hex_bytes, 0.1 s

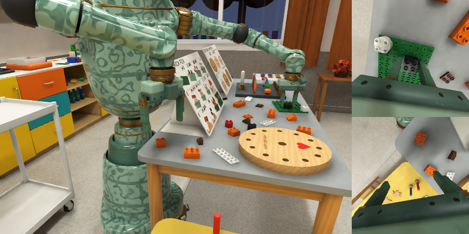R -37 245 613, 0 100 0, 74 0 67, 110. L 530 345 1071, 0 100 0, -99 0 16, 41. Base. Camera 1110, -1 35 94, 100 1 0

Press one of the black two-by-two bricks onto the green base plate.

800800800800800800000800800800800800800A22800800800
